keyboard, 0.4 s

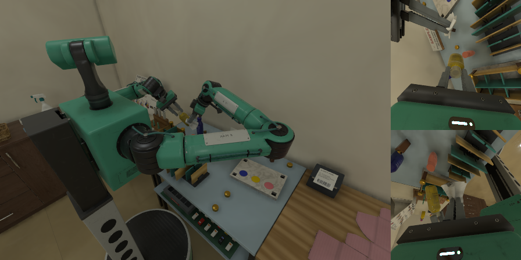R -54 482 804, -54 84 12, -13 6 -99, 3. L -123 476 889, 57 82 11, -81 58 -10, 28. Base. Camera 772, -3 56 83, 100 6 0

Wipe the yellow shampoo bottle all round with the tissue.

R> f2 L> f3 s1 x28
